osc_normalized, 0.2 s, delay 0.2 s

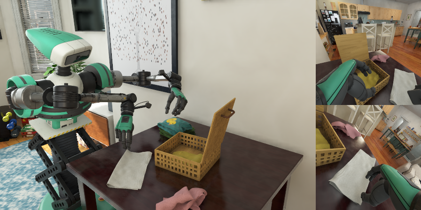R 455 83 808, 4 -5 -100, 56 -83 6, 42, tips 15 19 124, 23 75 125, 6 75 125, -10 40 66, -21 39 60. L 565 269 941, 0 -63 -78, -97 17 -14, 40, tips 15 -19 124, 24 -74 125, 6 -74 125, -10 -40 66, -21 -39 60. Camera 1264 -603 1352, -63 71 -32, 75 66 -3

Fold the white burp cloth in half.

[-0.003, -0.004, -0.032, 0.000, 0.001, -0.015, 0.13, 0.000, 0.000, 0.000, 0.000, 0.000, 0.000, 0.000, 0.000, 0.000, 0.000, 0.000, 0.000, 0.000, 0.000, 0.000, 0.000, 0.000, 0.000, 0.000, 0.000, 0.000, 0.17, 0.000, 0.000, 0.000, 0.000, 0.000, 0.000, 0.000, 0.000, 0.000, 0.000, 0.000, 0.000, 0.000, 0.000, 0.000]
